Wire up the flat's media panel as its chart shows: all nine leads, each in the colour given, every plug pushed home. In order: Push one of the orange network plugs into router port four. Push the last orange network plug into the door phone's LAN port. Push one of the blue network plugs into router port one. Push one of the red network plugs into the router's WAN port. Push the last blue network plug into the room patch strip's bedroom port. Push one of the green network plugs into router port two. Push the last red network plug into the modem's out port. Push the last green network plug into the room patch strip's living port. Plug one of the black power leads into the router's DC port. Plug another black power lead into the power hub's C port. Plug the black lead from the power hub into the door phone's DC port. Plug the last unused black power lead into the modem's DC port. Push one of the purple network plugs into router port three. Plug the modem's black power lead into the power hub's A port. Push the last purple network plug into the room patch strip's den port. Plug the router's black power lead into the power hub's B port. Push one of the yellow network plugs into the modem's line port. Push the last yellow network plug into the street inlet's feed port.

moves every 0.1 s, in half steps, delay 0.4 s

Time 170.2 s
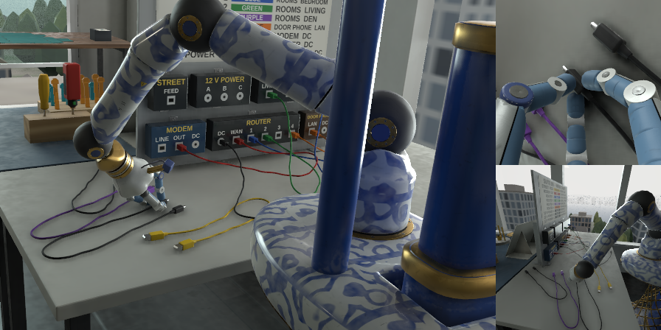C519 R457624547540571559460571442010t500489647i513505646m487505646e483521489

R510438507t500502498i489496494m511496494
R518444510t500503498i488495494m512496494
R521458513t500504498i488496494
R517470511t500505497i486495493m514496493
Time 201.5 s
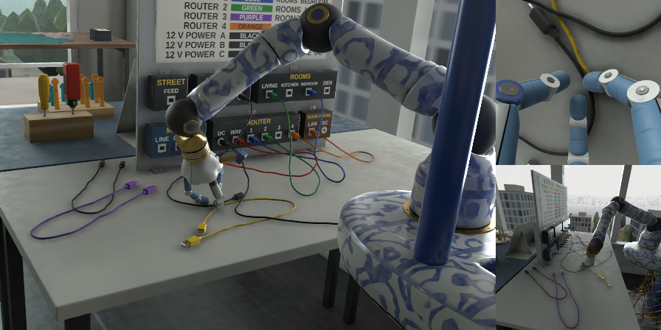C519 R489624554524586545460551424020t500480647i514507645m484509646e539523536

R500504500m497503501
Ri506506502
Ri506506503
R501504498i506507503
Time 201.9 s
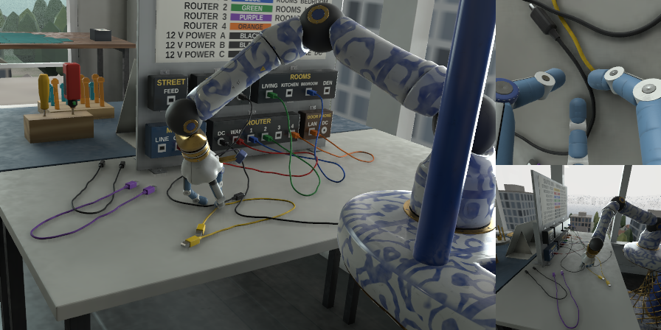C519 R489624554523586545460551424027t500477647i518509645m481510646e539523536

R501502498m497503502
Ri507508504m497503502
Rm497503502
R503502497
R507504496m497503501
R510504495i506508503
R510504495
R507504496m501503500
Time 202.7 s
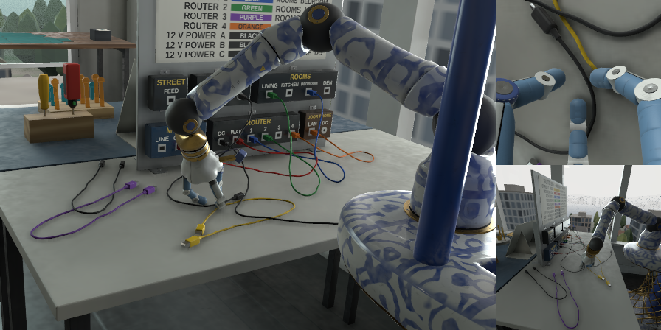C519 R489624554524586545460551424029t500477647i520510646m480511647e539523536

R505504497i508507503
R504498499m502503500
R504488499m502502500
R510478503502504499500m502500500
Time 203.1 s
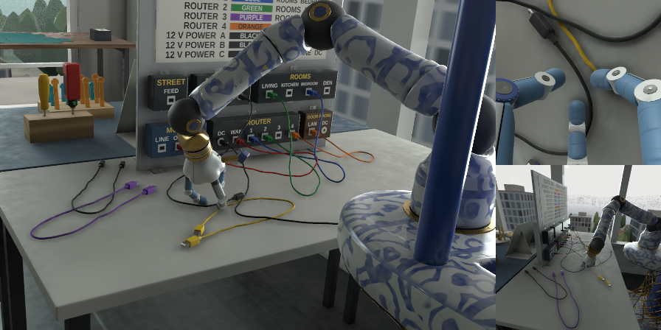C519 R490623553523586546460551424031t500477647i518511646m477511647e540521536

R516470509507508496500i501500500m501498500
R521472513511514493500i496495498
R526482512514520489500i494494498m500498500
R527490514516522488500
